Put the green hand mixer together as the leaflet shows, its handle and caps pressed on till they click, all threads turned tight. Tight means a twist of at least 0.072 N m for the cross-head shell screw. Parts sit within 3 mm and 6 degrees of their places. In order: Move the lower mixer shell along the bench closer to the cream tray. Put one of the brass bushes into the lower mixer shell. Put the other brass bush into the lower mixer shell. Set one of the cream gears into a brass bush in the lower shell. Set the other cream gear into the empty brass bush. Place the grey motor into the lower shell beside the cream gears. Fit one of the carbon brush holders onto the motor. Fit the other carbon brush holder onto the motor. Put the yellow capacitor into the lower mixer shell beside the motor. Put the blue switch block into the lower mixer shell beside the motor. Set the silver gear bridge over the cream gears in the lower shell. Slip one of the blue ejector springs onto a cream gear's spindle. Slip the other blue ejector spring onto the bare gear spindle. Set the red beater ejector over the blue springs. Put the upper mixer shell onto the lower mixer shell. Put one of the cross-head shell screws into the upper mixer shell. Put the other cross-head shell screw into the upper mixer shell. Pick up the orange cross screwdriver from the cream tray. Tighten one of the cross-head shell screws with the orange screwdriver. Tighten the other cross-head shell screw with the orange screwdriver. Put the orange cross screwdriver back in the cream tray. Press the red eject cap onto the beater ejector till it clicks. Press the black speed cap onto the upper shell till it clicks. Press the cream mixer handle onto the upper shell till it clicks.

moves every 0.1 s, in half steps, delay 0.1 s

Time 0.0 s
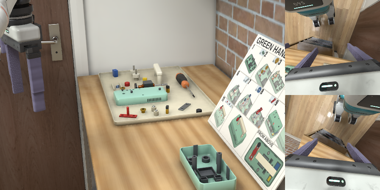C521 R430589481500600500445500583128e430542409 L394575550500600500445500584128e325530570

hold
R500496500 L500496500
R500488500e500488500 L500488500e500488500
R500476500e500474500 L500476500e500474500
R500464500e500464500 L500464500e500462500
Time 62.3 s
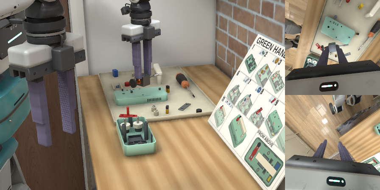C521 R457585427500600500557500582049e402535379 L493614590500600501567500574031e436541639

L490500383498448501500
L490498383498446501500
L488498384500446500500
L488498384500446500500e557474421
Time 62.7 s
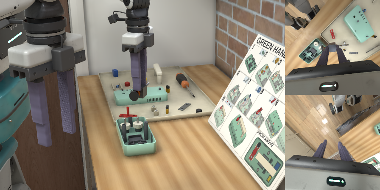C521 R457586427500600500557500582049e402535379 L491614565500600501533499594031e450535627

L491498384497448499500e552474415
L491506395497450499500e545486418
L492518410497454499500e538496426
L494538443497472499500e527510449
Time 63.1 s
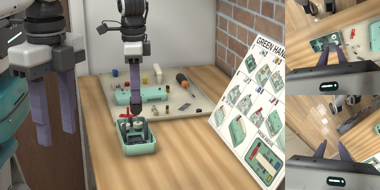C521 R457586427500600500557500582049e402535379 L488615540500600501495499600031e462531608

L498554472498490501500e518522473
L499558494
L500548500
L501528502
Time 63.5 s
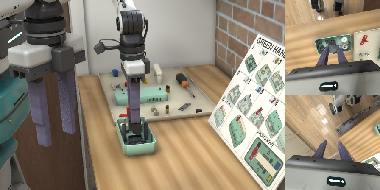C521 R457586427500600500557500582049e402535379 L487625532499600500482500598031e467535600

hold
hold
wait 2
L500500500
hold
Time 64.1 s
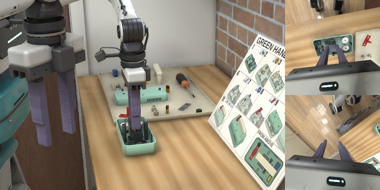C521 R457586427500600500557500582049e402535379 L488629532500600500482500598031e468537600

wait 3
L500500500
L500504500
L500508500
L500508500
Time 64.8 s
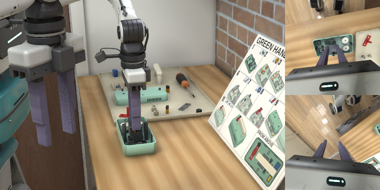C521 R457586427500600500557500582049e402535379 L488630532499600500482500598031e468537600

L500508500
L500510500
L500510500
L500506500
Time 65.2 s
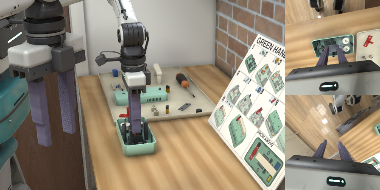C521 R457586427500600500557500582049e402535379 L488632532500600500482500598031e468538599

L499502498
hold
hold
hold
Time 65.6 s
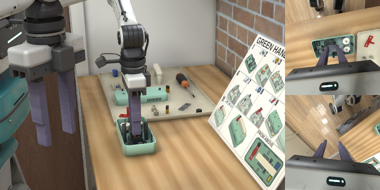C521 R457586427500600500557500582049e402535379 L488633532500600500482500598031e469539599

L500502500499500498510
L500502500499500498506
hold
hold
hold
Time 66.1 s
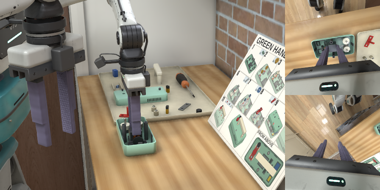C521 R457586427500600500557500582049e402535379 L488633532500600500482500598042e468539599

L500500500
hold
hold
L501470502
L503444507500502500500
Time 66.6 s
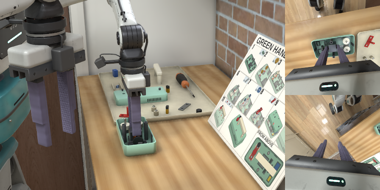C521 R457586427500600500557500582049e402535379 L487633532500600500482500598037e468539599

L521446534500514500500e481474529
L542462564501530502500e476488547
L558480587501540502500e474506557
L563494598500546500497e474516557
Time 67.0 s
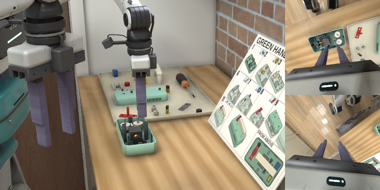C521 R457586427500600500557500582049e402535379 L494622541500600500497500600037e465535606

L563502603500548500500e475518550
L563502603502548499500e478518542
L562502596502546499489e484516530
L558502587502542499488e488514521
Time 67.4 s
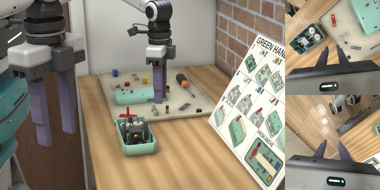C521 R457585427500600500557500582049e402535379 L508622564499600499532501595025e459539617

L541510567502532499500e494514512
L526516541501520497500
L513512518501510497500
hold
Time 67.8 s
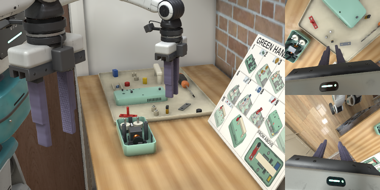C521 R457586427500600500557500582049e402535379 L516625576500600500551501586022e457542621

hold
hold
hold
L500502500
hold
